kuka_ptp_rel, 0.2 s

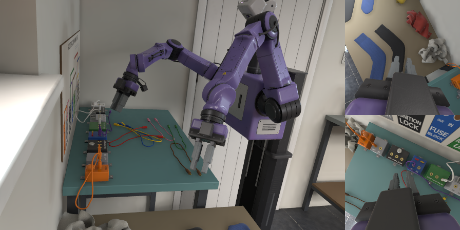R joints 119 33 64 92 -61 -62 40, 617 -85 987, 41 26 -87, 54 -84 0, 21. L joints 162 -14 -27 124 16 -21 28, 466 446 993, 34 42 -84, 77 -64 -1, 20. Torso joints 686. Base. Camera 777 1058 1349, -32 -90 -31, -95 30 11

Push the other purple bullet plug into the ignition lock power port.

R: PTP_REL {A1 -1.33, A2 4.50, A3 0.90, A4 -2.06, A5 5.74, A6 -7.30, A7 -10.32}
L: PTP_REL {A1 0.01, A2 0.15, A3 -0.07, A4 0.00, A5 -0.05, A6 0.06, A7 -0.11}
